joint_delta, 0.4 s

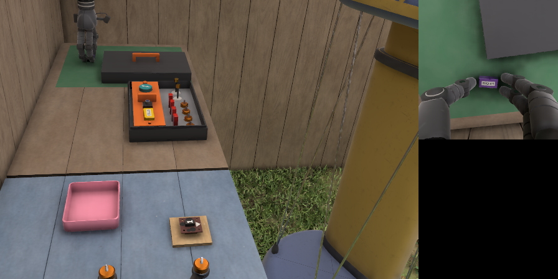R joints 69 70 -109 56 -54 14 24, 595 -929 826, -1 0 -100, 54 84 0, 50, tips 0 -37 177, 15 36 178, -15 36 178. Torso joints 911. Base. Camera 1038 614 1412, -48 -71 -52, -85 52 7

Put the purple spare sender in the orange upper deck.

R500500500500500500500488t500507500i500493500m500494500 B500500500
